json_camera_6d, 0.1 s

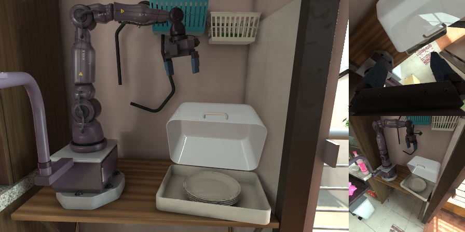R 29 -163 766, 13 96 26, 86 2 -52, 94. Camera 1249, 2 -98 -20
{"arm": {"position": [0.029, -0.163, 0.766], "rotation": [0.499, -0.295, 0.815, 0.856, 0.022, -0.516], "gripper": 0.094}}

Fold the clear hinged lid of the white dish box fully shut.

{"arm": {"position": [0.063, -0.134, 0.760], "rotation": [0.770, -0.329, 0.546, 0.612, 0.139, -0.779], "gripper": 0.094}}
